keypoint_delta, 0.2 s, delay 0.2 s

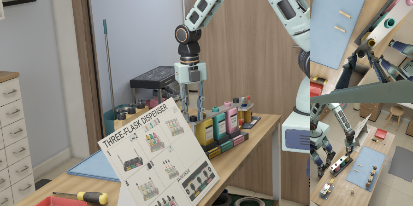R 91 527 1682, 1 100 0, 97 -1 23, 36. Base. Camera 694, -2 27 96, 100 8 0

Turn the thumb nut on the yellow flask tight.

R500500501533500460467501538 B500500500
